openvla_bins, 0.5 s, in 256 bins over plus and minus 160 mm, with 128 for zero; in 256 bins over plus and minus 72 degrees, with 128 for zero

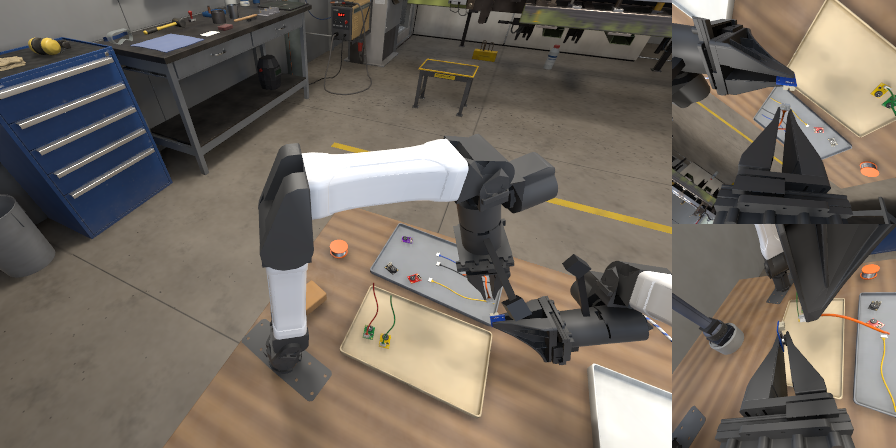R 270 161 521, -93 23 30, 10 -62 78, 7. L 257 117 530, 36 65 67, -93 16 33, 11. Camera 649, 0 -72 -70

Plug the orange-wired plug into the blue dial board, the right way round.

127 128 128 128 128 128 0 126 138 124 126 124 124 3
